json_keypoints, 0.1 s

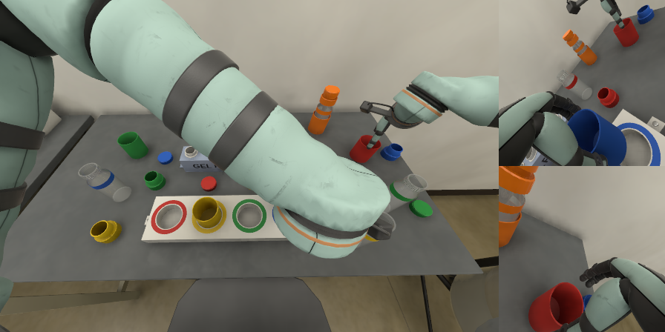R 528 -370 92, -1 0 -100, 77 -64 -1, 73, tips 13 -4 104, 18 82 105, 3 82 105. L 330 -89 129, 0 1 -100, -99 13 0, 53, tips 13 -6 104, 18 -72 105, 3 -72 105. Base. Head 0 43. Camera 174 -2 439, 59 0 -81, 0 -100 0
{"right": {"points": [529.1, -370.5, 212.2, 492.7, -340.7, 92.4, 564.3, -400.0, 91.9], "thumb": [12.9, -3.6, 104.4], "index": [18.2, 81.9, 105.3], "middle": [3.5, 82.1, 105.4]}, "left": {"points": [330.1, -90.5, 249.1, 294.0, -84.4, 129.2, 366.2, -94.2, 129.0], "thumb": [12.7, -6.4, 104.5], "index": [17.9, -71.9, 105.3], "middle": [3.4, -71.9, 105.0]}, "base": [0.0, 0.0, 0.000], "head": [0.000, 0.751]}

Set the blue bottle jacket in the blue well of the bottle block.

{"right": {"points": [529.1, -369.9, 212.3, 492.9, -340.2, 92.4, 564.5, -399.5, 92.2], "thumb": [13.1, -3.8, 104.4], "middle": [3.5, 81.7, 105.4]}, "left": {"points": [318.2, -103.9, 222.7, 289.5, -98.7, 102.7, 346.7, -108.5, 102.6], "thumb": [14.2, -27.2, 102.3], "index": [17.2, -57.3, 104.1], "middle": [3.6, -65.3, 104.0]}, "base": [0.1, 0.2, 0.000]}
